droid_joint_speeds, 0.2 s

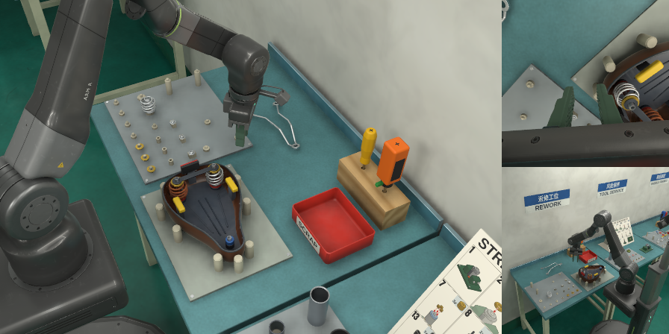R joints -20 45 86 5 51 55, 545 120 139, -6 5 -100, -63 -78 0, 28. Torso joints 528. Base. Camera 145 -737 1002, 31 63 -72, 89 -45 -1

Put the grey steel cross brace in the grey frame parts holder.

[-0.15, -0.35, 0.77, -0.15, -0.44, -0.98, 0.74, 0.000, 0.000, 0.000, 0.00]
